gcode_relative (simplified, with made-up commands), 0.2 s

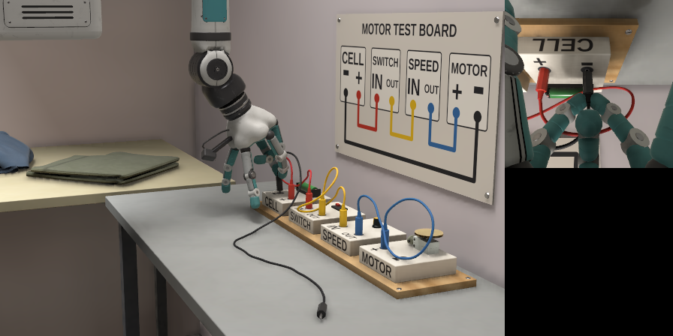R 538 97 81, 55 0 -84, 67 59 44, 74, tips 0 -107 138, 111 -36 129, 5 5 146, 12 -17 93, -8 -4 146. Base. Camera -40 -1259 383, 35 92 -20, 93 -36 -1

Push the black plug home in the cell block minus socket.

G91 G1 X0.0 Y0.0 Z0.0 A0.0 B0.0 C0.0 S74.8
M100 (middle) -1.3 0.5 -0.2
M100 (little) 0.4 1.0 -0.2
